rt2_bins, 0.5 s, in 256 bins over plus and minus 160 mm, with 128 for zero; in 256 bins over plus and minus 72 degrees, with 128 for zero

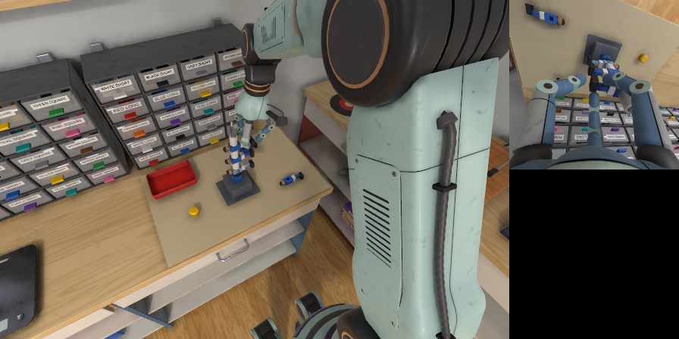R 477 -42 217, 1 12 -99, 25 96 12, 29, tips 0 -22 147, 20 12 146, -19 11 146. Base. Head -28 52. Camera 42 175 693, 55 -29 -78, -47 -88 0

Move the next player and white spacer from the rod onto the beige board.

0 128 128 128 128 128 128 231 128 133 128 125 126 128 131 126 128 128 128 128 128 128
